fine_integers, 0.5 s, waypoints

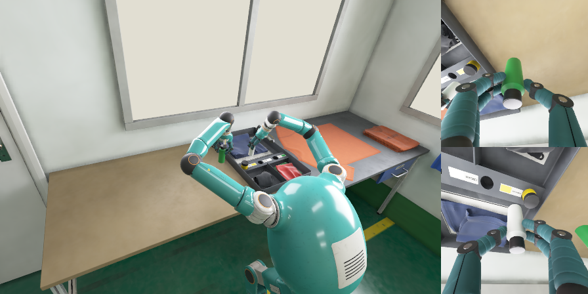R 526 -62 979, 34 14 -93, -34 94 1, 24, tips 0 -19 145, 12 20 146, -12 22 146. L 531 155 996, 23 -12 -97, 47 88 0, 28, tips 0 22 145, 12 -22 146, -12 -24 146. Base. Camera -360 743 1727, 70 -45 -55, -49 -87 8
52608,-6184,97893,-4817,27291,1079,2359,0,-1948,14465,1151,2020,14585,-1152,2222,14613,53137,15502,99554,7067,27991,-933,2841,0,2227,14503,1151,-2202,14592,-1151,-2444,14637,0,0,0

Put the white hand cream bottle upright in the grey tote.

52631,-6214,97917,-4815,27291,1078,890,0,-696,14015,1151,1111,14296,-1152,988,14217,53144,15504,99581,7067,27991,-935,1368,0,859,14014,1151,-1232,14300,-1151,-1161,14246,-639,-4691,-15
